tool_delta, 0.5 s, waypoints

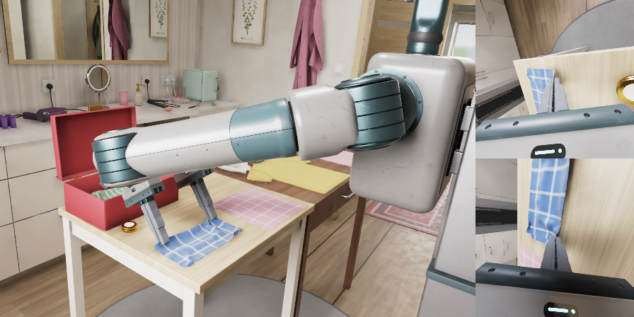R -47 514 1039, 47 81 -34, -65 58 48, 2. L -166 514 881, 46 82 -33, -66 57 49, 2. Base. Camera 534, 2 30 95, 100 -7 0

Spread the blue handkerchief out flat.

R500508495499500500498 L499509495500500500498 B500500500
